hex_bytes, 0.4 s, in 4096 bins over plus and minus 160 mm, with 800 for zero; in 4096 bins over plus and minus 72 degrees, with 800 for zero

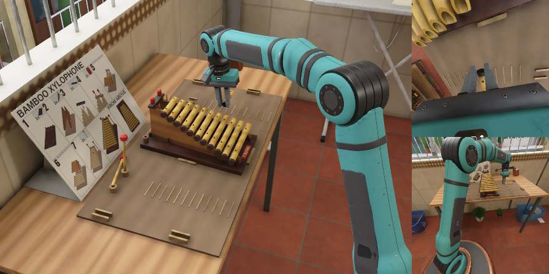R 64 792 1242, 13 99 -5, -93 14 33, 17. Camera 1646, 0 60 80, 100 0 0

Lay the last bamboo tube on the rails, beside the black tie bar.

B119884B5800800800FFB
